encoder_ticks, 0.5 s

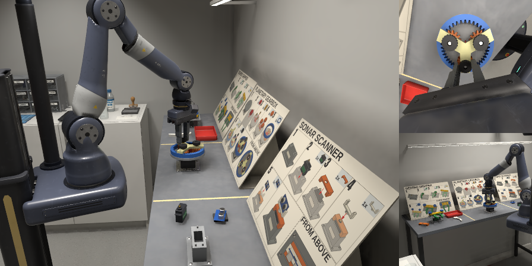R joints -10 22 106 0 53 70, 409 65 103, -1 0 -100, -87 -50 1, 29. Torso joints 513. Base. Camera 71 -1026 529, 33 88 -33, 94 -35 -1
1931,2300,3250,2051,2647,2848,29,513,0,0,2048

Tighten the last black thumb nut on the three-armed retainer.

1931,2300,3252,2049,2645,3549,23,513,0,0,2048
